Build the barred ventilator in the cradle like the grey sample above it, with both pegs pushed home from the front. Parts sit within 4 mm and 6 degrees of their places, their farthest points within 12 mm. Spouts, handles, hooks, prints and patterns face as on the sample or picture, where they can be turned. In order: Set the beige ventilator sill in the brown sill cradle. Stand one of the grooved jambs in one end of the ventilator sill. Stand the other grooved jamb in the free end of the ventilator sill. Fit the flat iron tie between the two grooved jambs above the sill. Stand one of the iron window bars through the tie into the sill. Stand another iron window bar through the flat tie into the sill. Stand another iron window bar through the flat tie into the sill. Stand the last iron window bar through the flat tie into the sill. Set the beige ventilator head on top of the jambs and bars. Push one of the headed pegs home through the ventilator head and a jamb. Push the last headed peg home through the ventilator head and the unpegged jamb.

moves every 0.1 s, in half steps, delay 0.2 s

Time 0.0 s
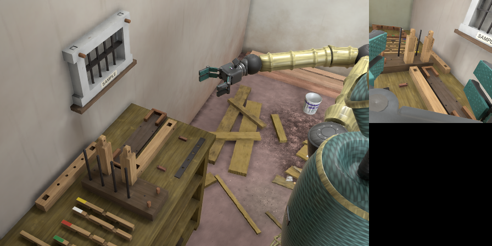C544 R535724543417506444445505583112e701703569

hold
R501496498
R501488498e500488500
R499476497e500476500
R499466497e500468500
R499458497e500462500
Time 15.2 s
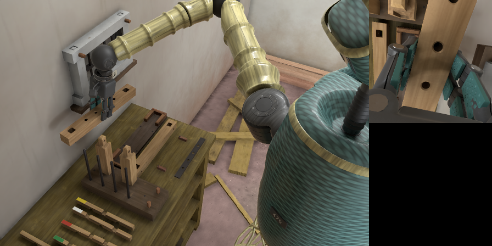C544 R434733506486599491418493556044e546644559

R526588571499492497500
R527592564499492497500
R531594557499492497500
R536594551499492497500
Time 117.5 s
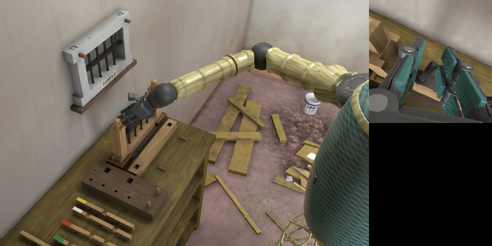C544 R452753519432570520528500596027e592710574

R542454489
R548454487500498500500
R549462490499486497500
R548474494499474497528
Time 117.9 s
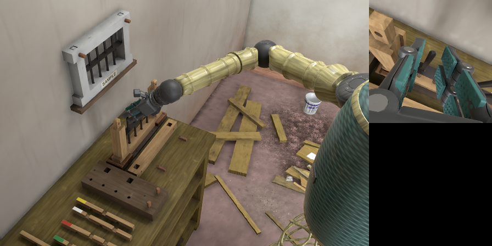C544 R461744517431570519527500596027e596706577

R547486500499466497500
R546496504500462496500
R544506507499462493500e562468524
R542516507499462493500e558474520
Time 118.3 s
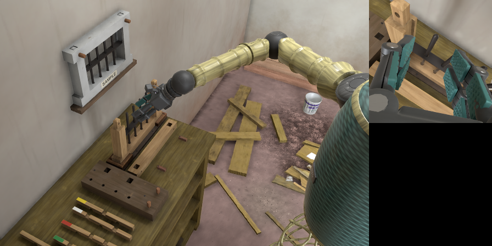C544 R470741517430571506509500600055e606700582

R537524506501462494500e551478516
R534526509500462496500e544480512
R528532511500462496500
R524538511500462496500
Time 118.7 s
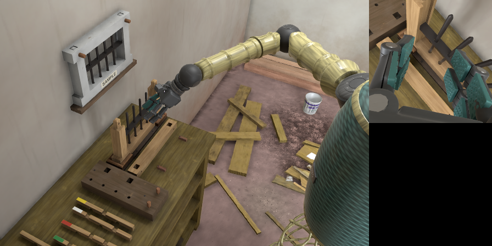C544 R478744518434574488481500598055e617695586

R518542509499462497500
R515544510500462500500
R511548508500462500500
R509548509499462502500
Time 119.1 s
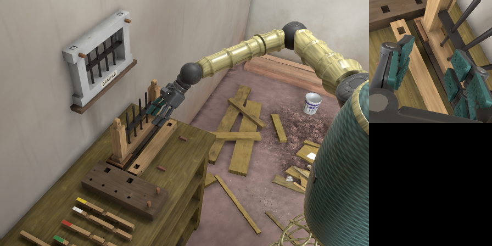C544 R483753521442576470454500589055e623692588

R505550507499462502500e496524495
R502550508499462502500
R498550508496462503500
R497550510496464503500
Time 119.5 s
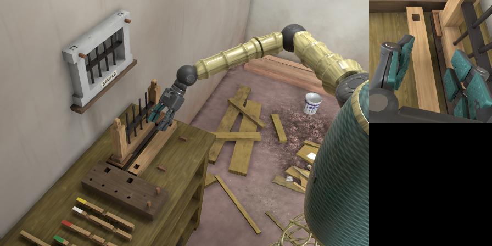C544 R484763523452575454431500573055e624694588

R497546505499466502500
R494540506499470502500
R495536504499478502500
R495530504500486500500
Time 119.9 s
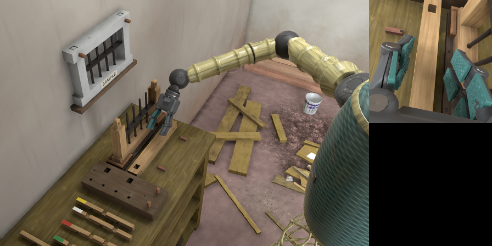C544 R483773525464573441415500552055e618701585

R498516504
hold
R501500498
hold
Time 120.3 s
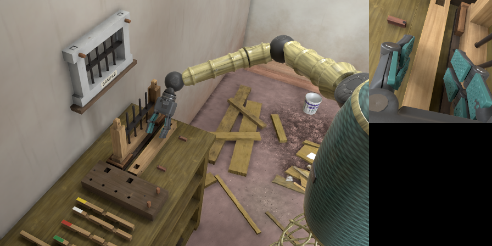C544 R483779526469572438411500545055e614705583

R499502497
R497518494
R497536489
R496548486e490528490
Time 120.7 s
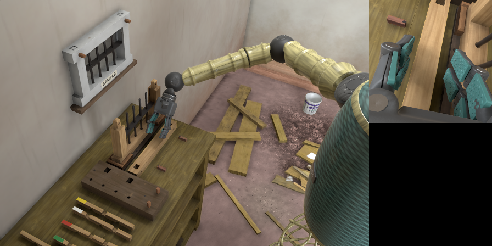C544 R483780526469572438411500545055e614705583

R495550488e490530488
R495546488
R496536491
R499524493
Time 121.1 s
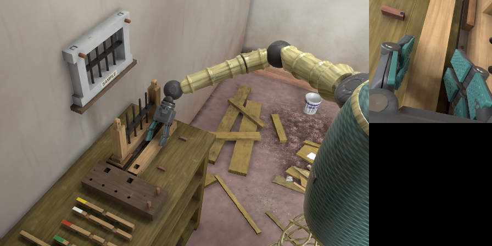C544 R481790524469572438411500545055e612711581

R500508496
hold
R498498499500500500474
hold
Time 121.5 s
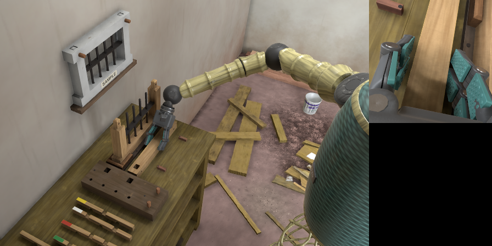C544 R481794523469572438411500545055e610713580

hold
hold
hold
hold
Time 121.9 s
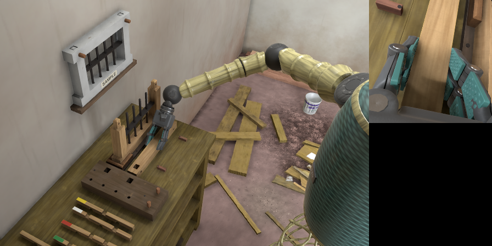C544 R481794523469572438411500545044e610713580

R501478498
R501454498
R502424501
R504408505
R502394508
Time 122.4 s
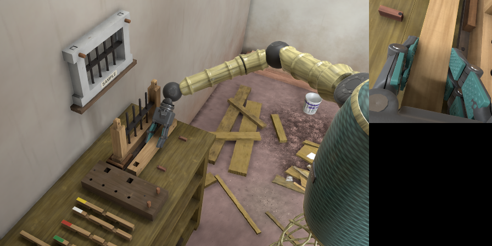C544 R481788523469573438411500545044e610711580

R503390511e518464514
R500388513
R497388514
R490390515
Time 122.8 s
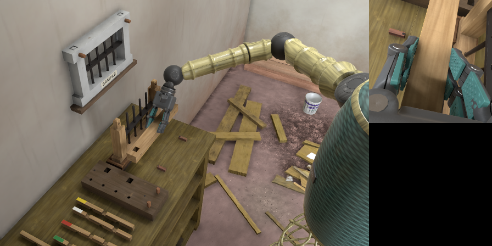C544 R482766525469573439411500545044e614702584

R483392516
R470398522e482482499
R458406527
R445428532
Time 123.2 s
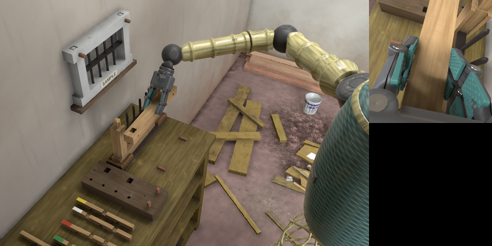C544 R479743529469573438411500545044e615695586

R436450531
R443474526
R459488517
R480494507
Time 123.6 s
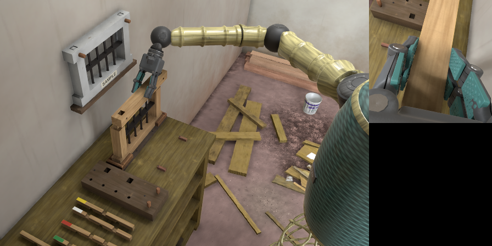C544 R467730535470572438410501544044e605693584

hold
hold
hold
R501508498
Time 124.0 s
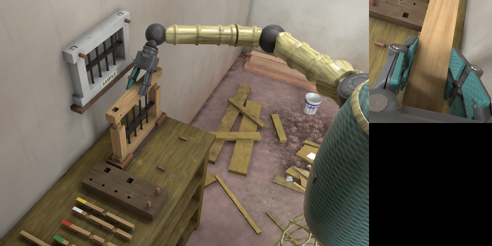C544 R463729537469572438411500545044e600693582

R501516498
R501518498
R501516498
R501520498
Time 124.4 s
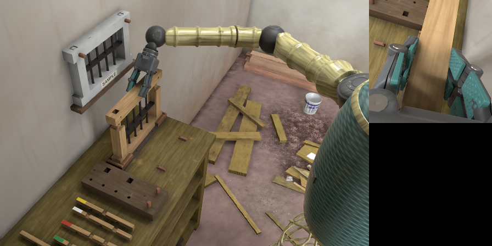C544 R463732537469572438411500545044e600694582

R501528498e499514497
R501524498e499514497
hold
hold
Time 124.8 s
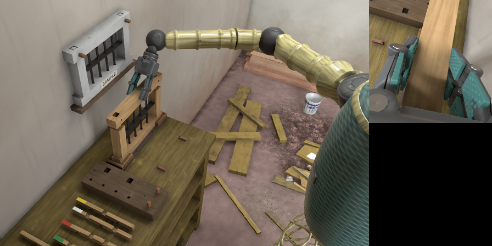C544 R463736537469572438411500545044e600695581

hold
R498520495
R497534494
R497544496
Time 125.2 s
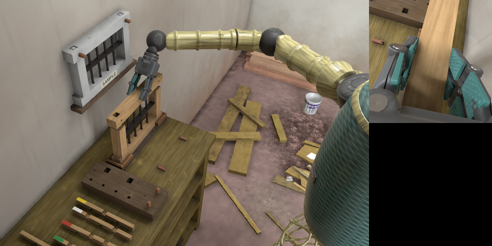C544 R463737538469571437411500545044e601696581

R496548495
R496538495
R497526494
hold
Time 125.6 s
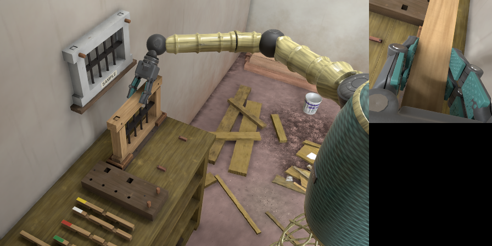C544 R463742538468571437411500545044e600698581

hold
hold
R494520486
R492520482
R491520479
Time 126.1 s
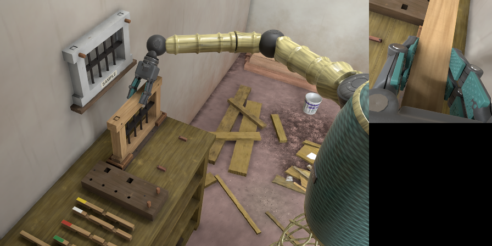C544 R463742538468571437411500545044e600698581

hold
hold
hold
hold
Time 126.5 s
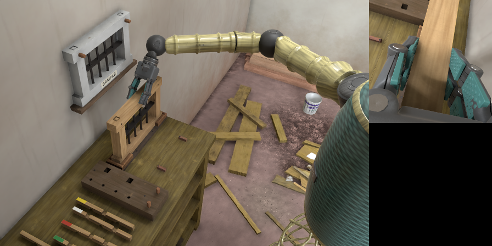C544 R462742537469572438411500545044e599698581

R495516488
R498508495
R502500501503500499514
R504498502
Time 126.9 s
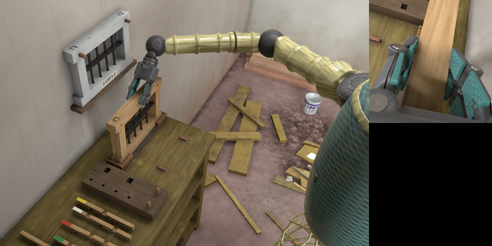C544 R462742537469572438411500545044e599698581

hold
hold
R503498504
hold
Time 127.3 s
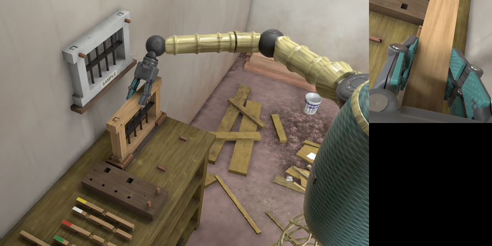C544 R462742537469572438411500545044e600698581

R501500498501500498500
R498500495
hold
hold
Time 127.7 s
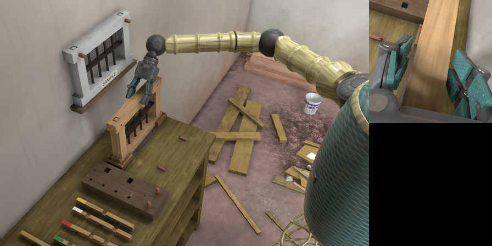C544 R463742538469572438411500545058e600697581

hold
R501476498
R501452498
R501436494
R507436483
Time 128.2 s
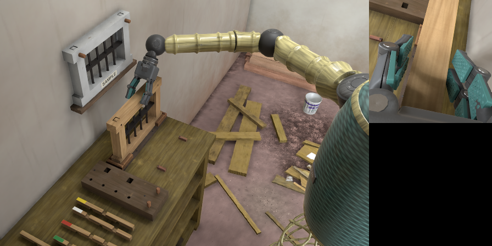C544 R463739538469572438411500545058e600696581

R516444457500502500500e512486507
R527458428500504500474e519492508
R537486406500504500500e523498508
R538512400499506502500
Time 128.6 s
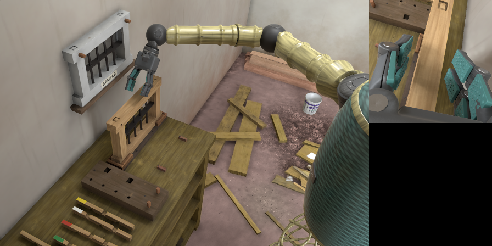C544 R464728534469573439411500546058e601692582

R538538400497506501500
R537550406497506501500
R534560411497504501500
R533566413497504501500e506526497
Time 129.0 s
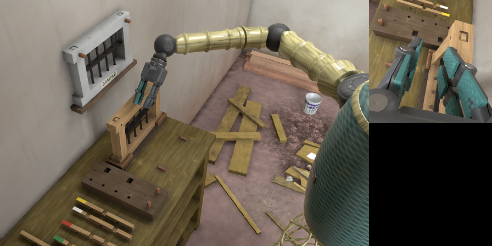C544 R472729513466572440413500549032e606693584

R532568415497506501500e503530495
R532570415500506500500
R533570418500506500500
R532570419499506502500
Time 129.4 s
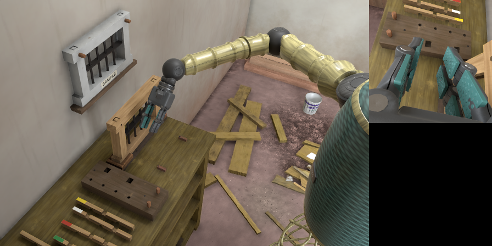C544 R479743494463571441415500553032e607697583

R532572419497506501500
R532570419e485540485
R530566423500504500500e483546482
R526560430500504500500
